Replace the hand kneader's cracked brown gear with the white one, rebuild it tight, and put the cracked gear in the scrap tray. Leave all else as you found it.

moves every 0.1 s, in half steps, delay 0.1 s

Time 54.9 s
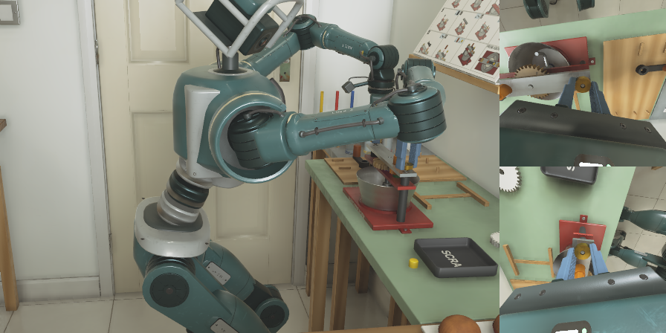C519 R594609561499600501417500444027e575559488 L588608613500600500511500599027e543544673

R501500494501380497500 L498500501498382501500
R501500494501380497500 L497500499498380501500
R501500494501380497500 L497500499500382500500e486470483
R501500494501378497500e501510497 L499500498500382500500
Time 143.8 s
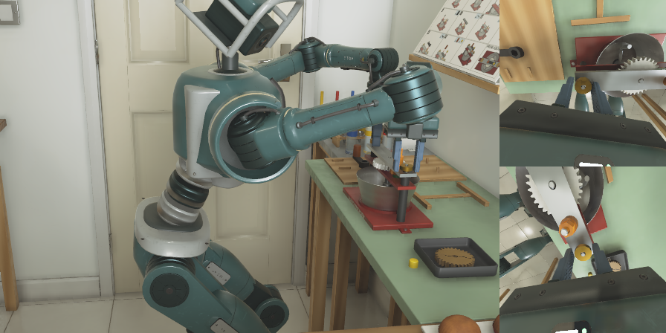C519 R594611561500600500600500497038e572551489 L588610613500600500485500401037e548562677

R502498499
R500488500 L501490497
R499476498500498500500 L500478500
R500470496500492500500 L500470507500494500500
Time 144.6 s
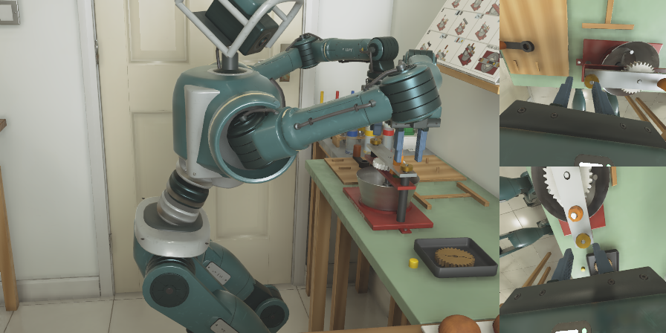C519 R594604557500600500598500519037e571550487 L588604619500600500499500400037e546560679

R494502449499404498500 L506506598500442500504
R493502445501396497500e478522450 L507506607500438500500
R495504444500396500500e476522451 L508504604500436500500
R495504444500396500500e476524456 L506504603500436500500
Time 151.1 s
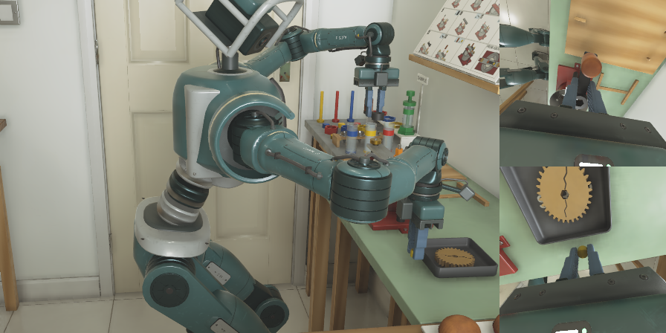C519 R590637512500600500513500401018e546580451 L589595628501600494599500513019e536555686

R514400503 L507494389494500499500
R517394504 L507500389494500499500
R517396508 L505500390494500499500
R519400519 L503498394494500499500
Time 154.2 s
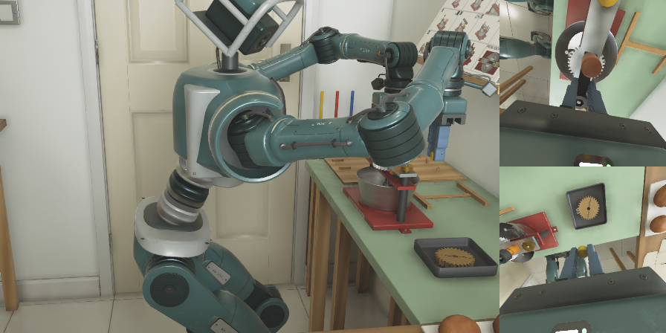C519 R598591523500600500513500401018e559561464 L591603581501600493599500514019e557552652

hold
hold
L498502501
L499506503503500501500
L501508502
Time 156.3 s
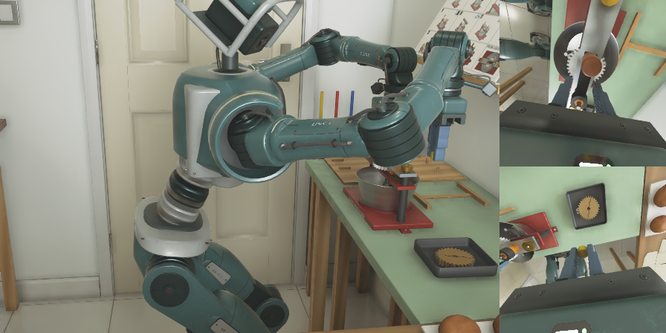C519 R597591523500600500513500401018e559561464 L591606581501600494599500514040e557553652

L501474502504500500500
L499450503506500501500
R501500502 L497432509507502500500
R499500513 L491438527507506500500
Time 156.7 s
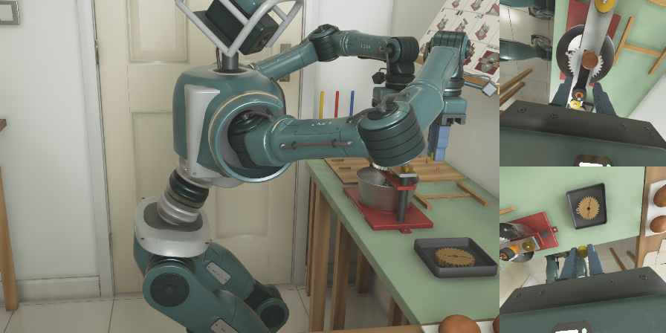C519 R598591523500600500513500401018e559561464 L591597582500600497599500514040e557550651

R497500528 L485458550506510501500
R496500557 L476476577501514502500
R495500581 L470488598500518500503e460500590
R493500600e543476563 L468494609500522500500e453506594
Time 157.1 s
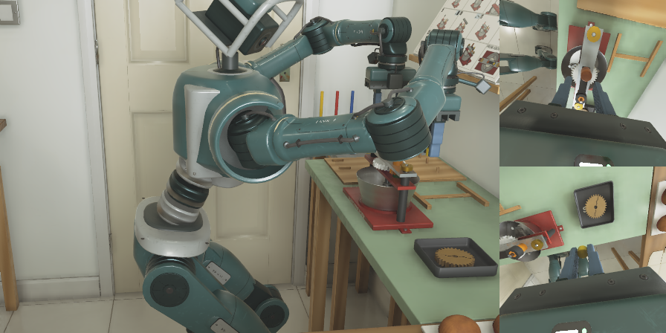C519 R597591532500600500513500401018e562560468 L587589595500600500600500506040e552546658

R492498610503498501500e543472575 L466494610501522502500e450514592
R491498615e541474583 L465494608501522502500e446518587
R491500612 L465494605501520502500e442522580
R492500602 L466494607500520500500e436522574
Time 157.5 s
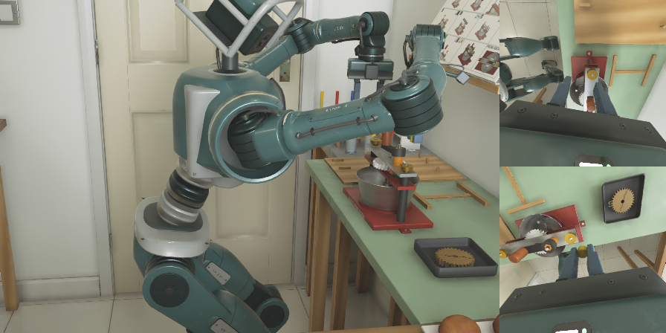C519 R595590556500600500514500401018e571554484 L580588618500600500599500489043e541548678

R492502588500500500500 L468494606500522500500
R494512561 L471496595501520502500
R497522535 L475496583501516502500
R500520512 L483496558501512502500
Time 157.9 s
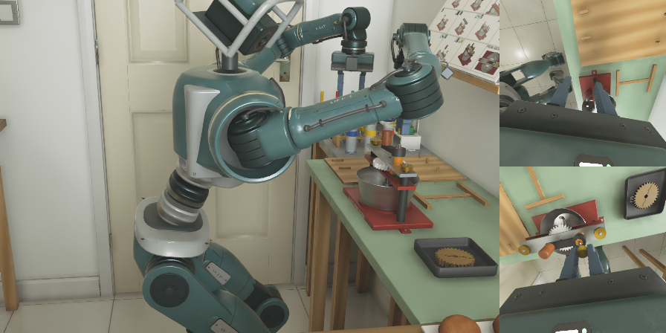C519 R593592573500600500514500401018e577552500 L573587640500600499597500474043e527554693

R499512503 L489498535
L494500516
L498500504502502499500
hold
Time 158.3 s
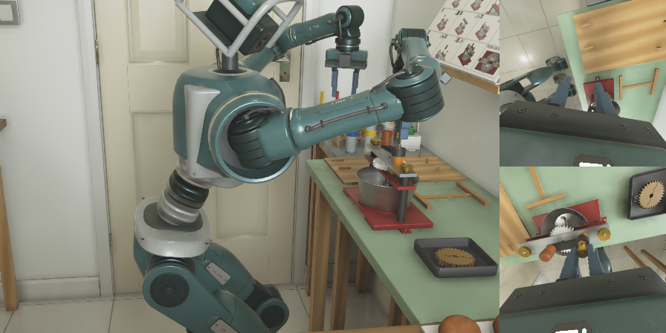C519 R593595574500600500514500401018e577553501 L570586647500600500595500470043e521557698

L502500499500500500500
L500500500
hold
hold
hold
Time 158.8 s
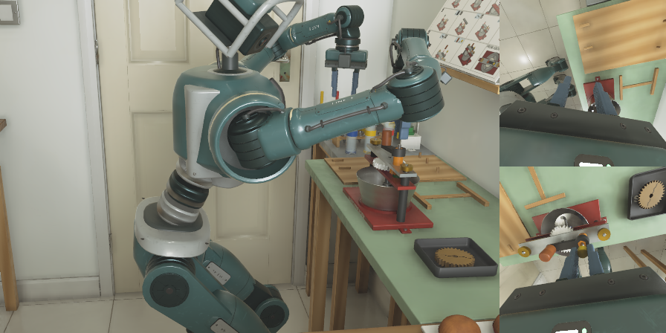C519 R593595574500600500514500401018e577553501 L570586647500600500595500470043e521557698

R501506502
R499510503
R498514501
R500516500
R500516500
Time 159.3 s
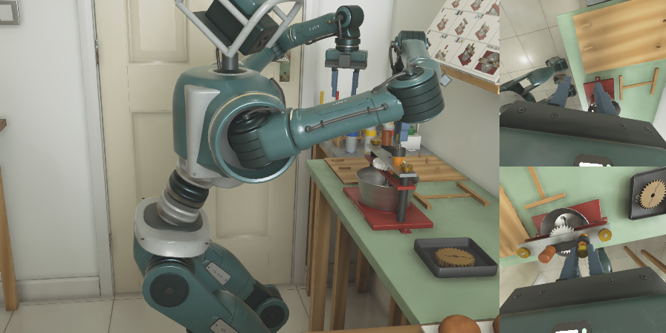C519 R593596574500600500514500401018e578554501 L570586647500600500595500470043e521557698

R500512500
R500510500
R500508500
hold
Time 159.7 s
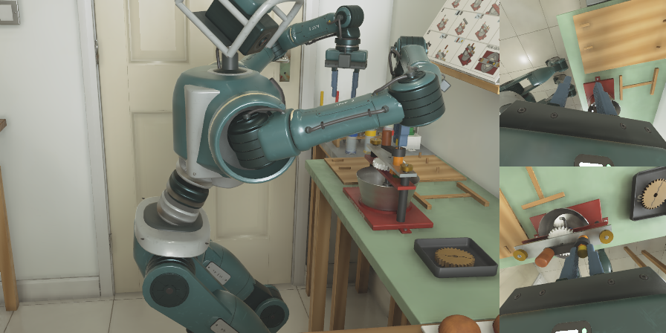C519 R593599574500600500514500401018e578555501 L570586647500600500595500470043e521557698

hold
hold
R500506500
R500512500
R500514500
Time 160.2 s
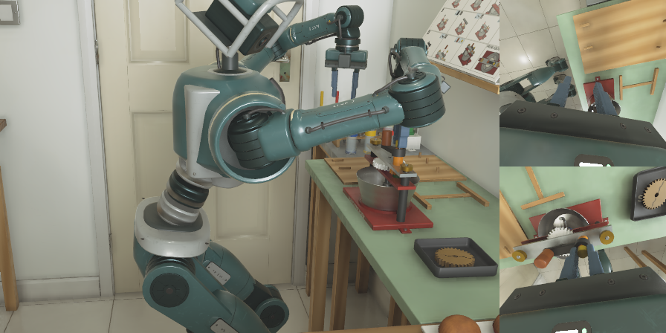C519 R593600574500600500514500401018e578556501 L570586647500600500595500470043e521557698

R500518500
hold
R500518500
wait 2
R500510500
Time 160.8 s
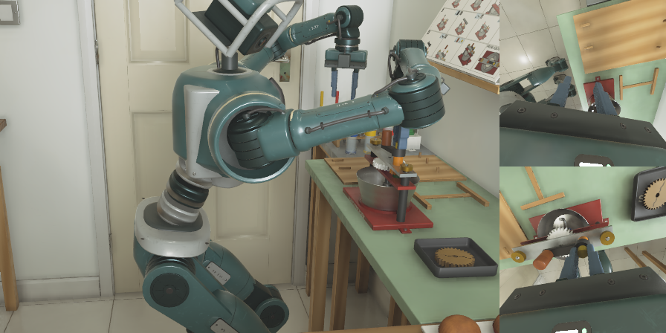C519 R593601574501600500514500401018e578556500 L570586647500600500595500470043e521557698

R500502500
R500498500
R500494500
R500492500
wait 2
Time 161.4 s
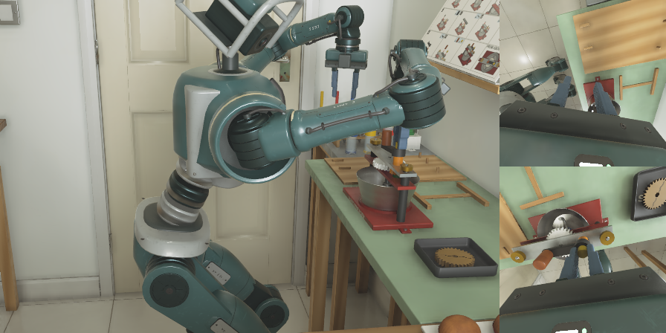C519 R593601574500600500514500401018e578556501 L571586647500600500595500470043e521557698

R500496500
R500500500500502500514
L500500500
R500500500500500500500
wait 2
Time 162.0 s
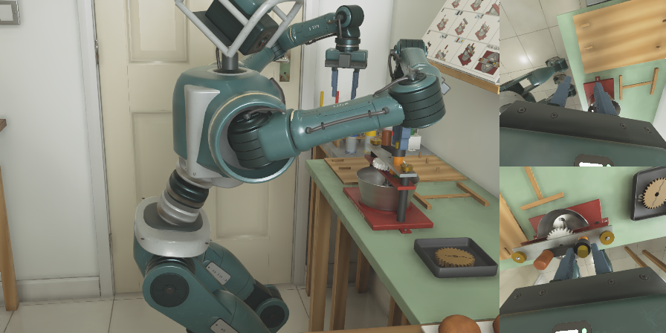C519 R593600574500600500513500401032e578556501 L570586647500600500595500470043e521557698

R500492500
R499478498
R499458498
R500442496500500500503e489470502
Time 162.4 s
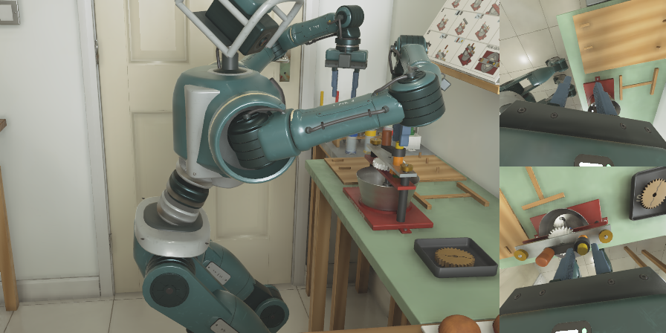C519 R593597574500600500513500401032e578555501 L571586647500600500595500470043e521557698

R494440480e484470486
R487452458500500500503e481480467
R480470432
R475482414500500500503e468498421
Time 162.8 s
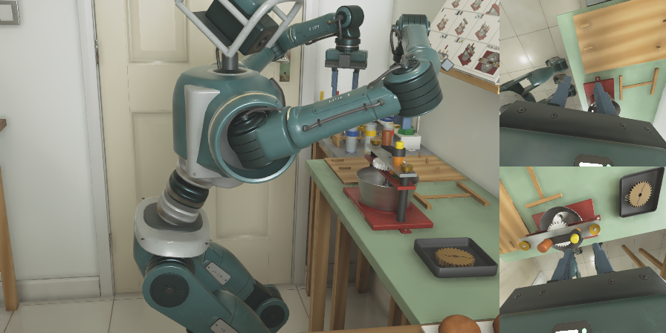C519 R591586568500600500513500401037e575550498 L570586647500600500595500470043e521557698

R473488406e458498413
R473490406500500500503e456506417
R475490414e453502426
R480492428e455498441
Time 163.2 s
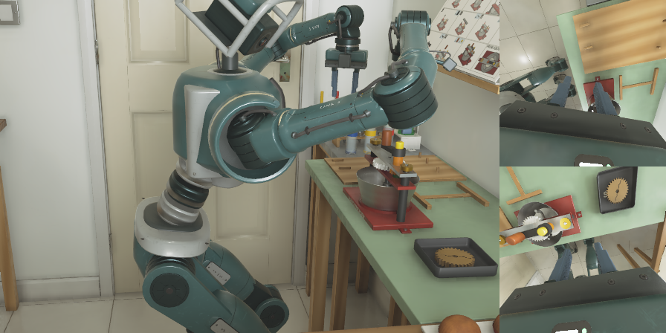C519 R586583547501600501513501401043e567550480 L570586647500600500595500470043e521557698

R486494452e469502463
R492496472e484506479
R496498486e495504492
Re499500498
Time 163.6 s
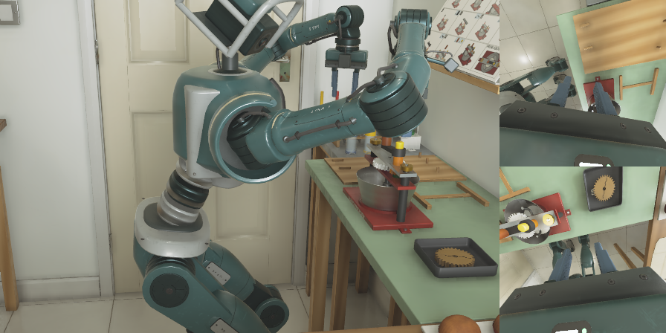C519 R583582538500600501513501401043e560551470 L571586647500600500595500470043e521557698

hold
hold
hold
hold
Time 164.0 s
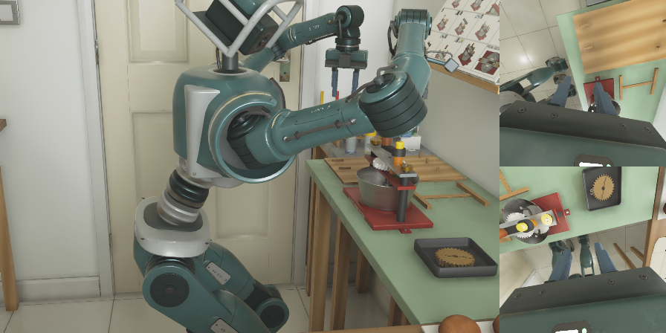C519 R583582538500600500513500401043e560551470 L571586647500600500595500470043e521557698

hold
hold
hold
hold
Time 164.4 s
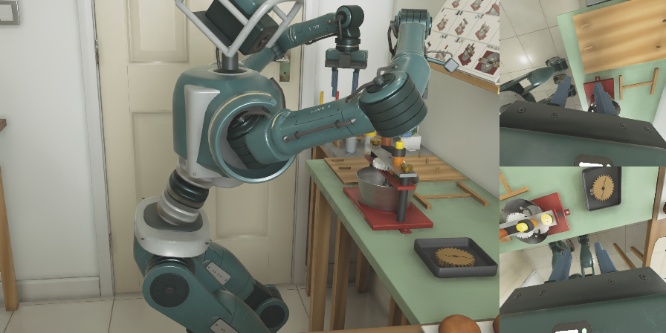C519 R583582538500600500513500401043e560551470 L570586647500600500595500470043e521557698

done
